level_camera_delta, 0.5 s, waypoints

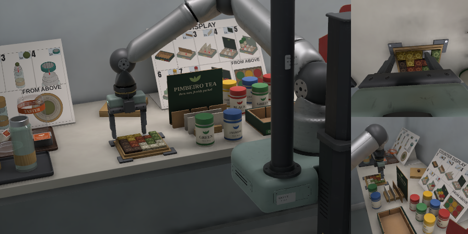R -182 654 1662, -1 100 0, 96 0 30, 82. Camera 692, -2 35 94, 100 6 0

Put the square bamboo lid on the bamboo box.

R485473614521501506475
